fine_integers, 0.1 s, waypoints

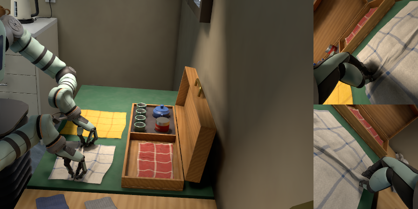R 416 -180 793, 1 0 -100, 100 -3 1, 0, tips 11 33 103, 18 42 105, 3 49 103. L 417 24 792, 0 0 -100, -100 2 0, 0, tips 13 -32 104, 18 -41 105, 4 -48 102. Base. Camera 630 -1145 1483, 3 92 -40, 100 0 8
41630,-18028,79260,22516,21884,109,0,1069,3345,10278,1782,4188,10533,338,4872,10323,41744,2424,79197,21924,-22454,38,0,1261,-3242,10364,1823,-4069,10506,366,-4752,10209,0,0,0

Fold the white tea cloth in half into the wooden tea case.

41630,-18028,82260,22434,21770,223,12,1568,5649,9179,1598,2465,9667,373,4532,10143,41744,2424,82197,21842,-22565,88,0,1579,-5655,9230,1481,-2078,9474,364,-4781,10214,-2,-66,-1
